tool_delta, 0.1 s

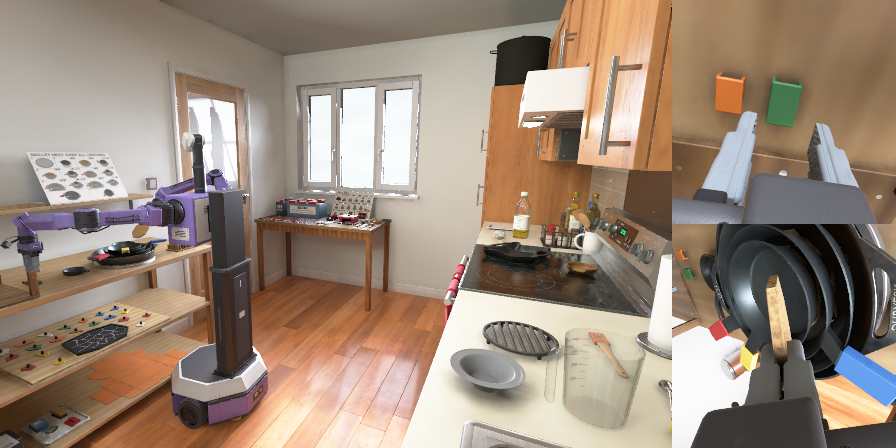R -1090 385 2033, -29 73 -62, 31 68 66, 7. L -1344 499 1542, 0 100 0, 91 0 -42, 42. Base. Camera 574, 0 19 98, 100 0 0

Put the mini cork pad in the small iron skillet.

R501486552519500500493 L500500500 B500500500
